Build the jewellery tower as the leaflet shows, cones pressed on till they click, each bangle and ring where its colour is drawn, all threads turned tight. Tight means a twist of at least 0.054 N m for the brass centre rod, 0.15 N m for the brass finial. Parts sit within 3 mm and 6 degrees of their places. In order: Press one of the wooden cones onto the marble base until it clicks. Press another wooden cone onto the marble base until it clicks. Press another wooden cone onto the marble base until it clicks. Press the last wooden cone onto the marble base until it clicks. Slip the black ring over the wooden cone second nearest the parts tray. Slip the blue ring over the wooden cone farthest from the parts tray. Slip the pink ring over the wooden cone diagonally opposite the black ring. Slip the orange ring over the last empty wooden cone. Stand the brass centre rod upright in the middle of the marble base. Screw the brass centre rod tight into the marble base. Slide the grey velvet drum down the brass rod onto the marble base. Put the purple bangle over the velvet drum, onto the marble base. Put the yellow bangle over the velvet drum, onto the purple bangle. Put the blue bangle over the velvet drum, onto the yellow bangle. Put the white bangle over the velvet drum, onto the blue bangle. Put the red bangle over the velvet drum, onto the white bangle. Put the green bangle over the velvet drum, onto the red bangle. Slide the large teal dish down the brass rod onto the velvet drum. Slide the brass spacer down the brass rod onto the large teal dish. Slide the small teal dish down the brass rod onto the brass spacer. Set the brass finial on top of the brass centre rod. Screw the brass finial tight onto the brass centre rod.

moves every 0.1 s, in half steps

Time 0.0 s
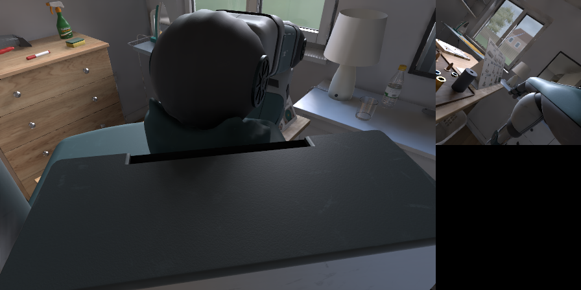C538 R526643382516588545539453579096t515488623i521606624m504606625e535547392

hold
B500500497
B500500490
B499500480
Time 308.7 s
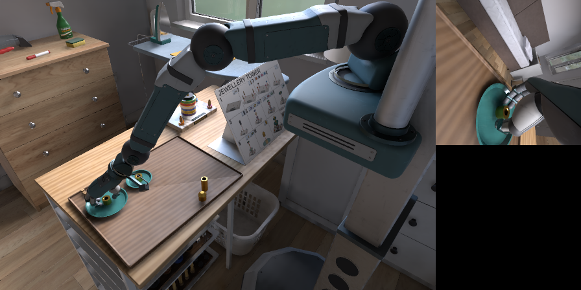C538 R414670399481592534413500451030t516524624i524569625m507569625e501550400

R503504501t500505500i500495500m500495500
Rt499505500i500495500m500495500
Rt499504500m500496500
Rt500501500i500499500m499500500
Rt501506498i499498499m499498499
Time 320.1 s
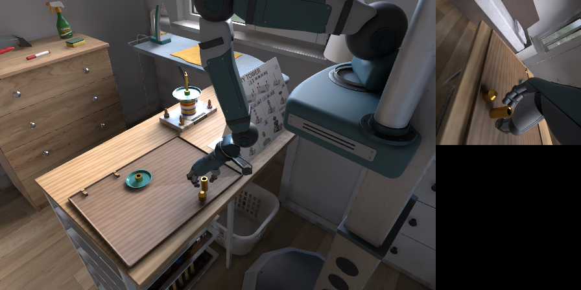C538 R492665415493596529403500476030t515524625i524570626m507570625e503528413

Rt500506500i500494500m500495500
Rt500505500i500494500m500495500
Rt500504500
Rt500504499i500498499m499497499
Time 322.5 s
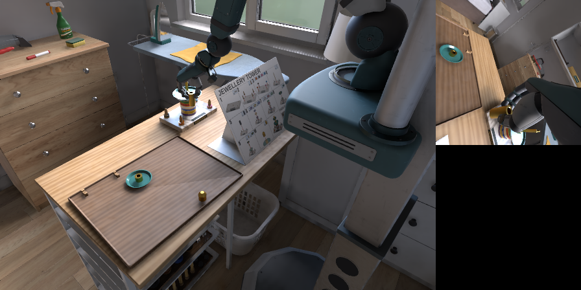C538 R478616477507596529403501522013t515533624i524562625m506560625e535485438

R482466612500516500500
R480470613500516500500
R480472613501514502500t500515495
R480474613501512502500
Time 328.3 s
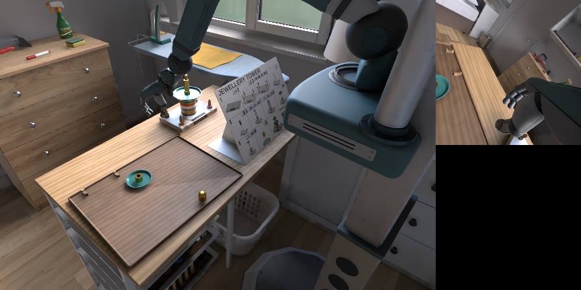C538 R446632463501600510404498530033t515523624i524571625m507571625e516505434

R467544397491490501500
R468548399491490501500
R467552400494490502500
R469560404494490502500
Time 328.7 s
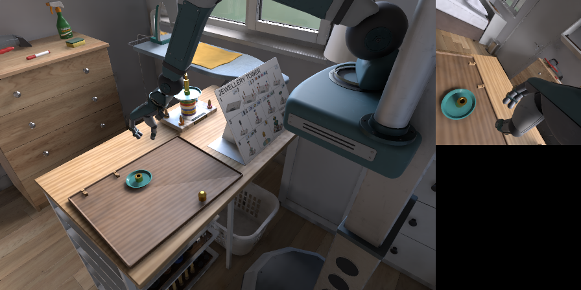C538 R439642443500600505403499523033t515523624i524571625m507571625e509513425

R473568410493492500500
R477570424494494502500
R481568445496496500500
R490556466498496501500
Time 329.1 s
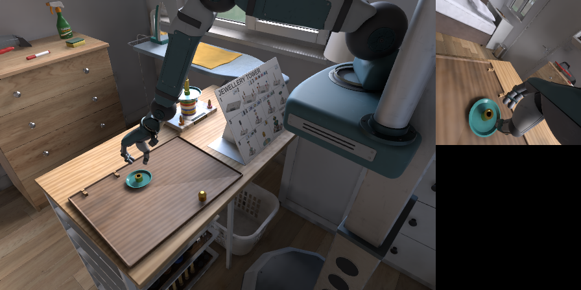C538 R435657428500600500402500518033t515523624i524571625m507571625e504526418

R496538483
R498520494
hold
hold
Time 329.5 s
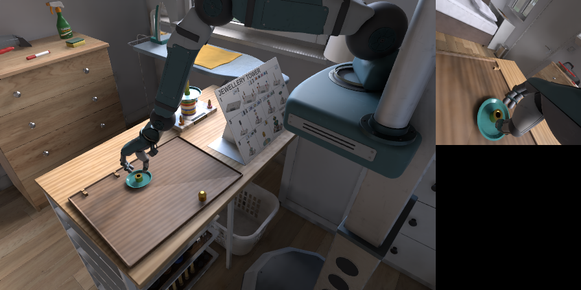C538 R434662425500600500401500517033t515523624i524571625m507571625e503531417

hold
R500512500
R500524500
R500534500
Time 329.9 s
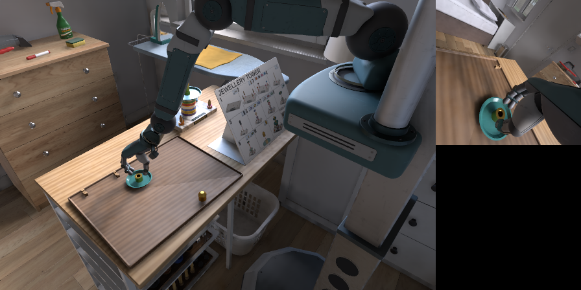C538 R434665425500600500401500517033t515523624i524571625m507571625e503533417

R498536501
R501530502
R501518502
R500508500
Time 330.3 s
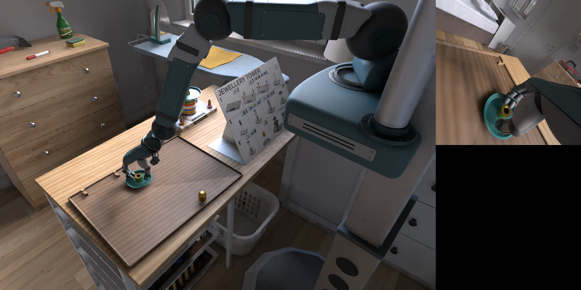C538 R434671426500600500401500517033t515523624i524571625m507571625e502539417

R500502500
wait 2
Rt500504500i500496500m500496500
R500502500
Rt500504500i500496500m500496500
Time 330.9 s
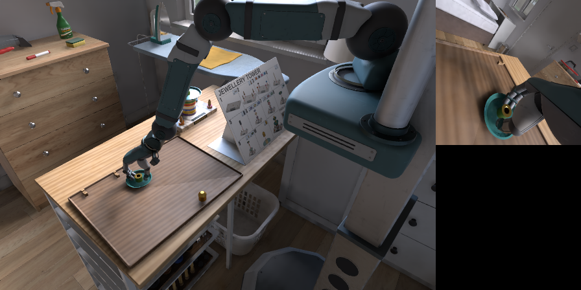C538 R434671426500600500401500517028t515525624i524568625m507568625e502540417

Rt500504500i500496500m500496500
Ri500496500m500496500
Rt500503500i500496500m500496500
Rt500499500i500501500m499500500
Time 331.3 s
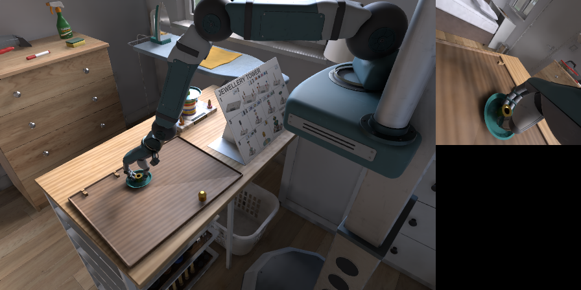C538 R434671426500600500401500517021t515528624i524564625m506565625e502540417

Rt501506499i500498500m500498499
Rt501513496i499495498m500495497
Rt502517495i499492498m500492497
R501488502t501515495
R501468502t501515495i499492497m499491497
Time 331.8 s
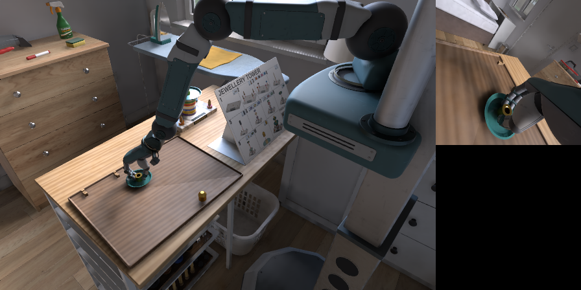C538 R434670426500600500401500517017t515531623i524563625m506564625e502539417

R503440508500502500500i499492498
R506416520500504500500
R510404538500508500500
R517406556499512498500
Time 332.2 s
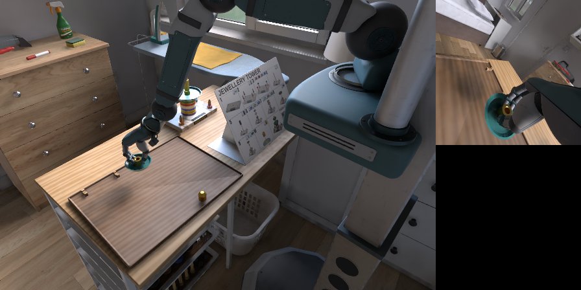C538 R435653431499600500402499521017t515531623i524563625m506564625e504525419

R523412569499514498500
R525418576500514500500
R525424584500516500500
R527430590499516498500
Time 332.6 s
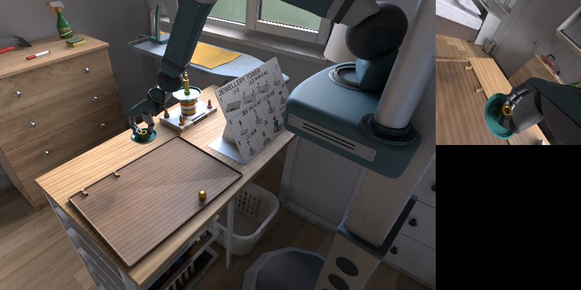C538 R440636447499600500405499532017t515531623i524563625m506564625e511510426

R530436595501518497500
R531440596500518500500
R532444598500518500500
R532446601500518500500
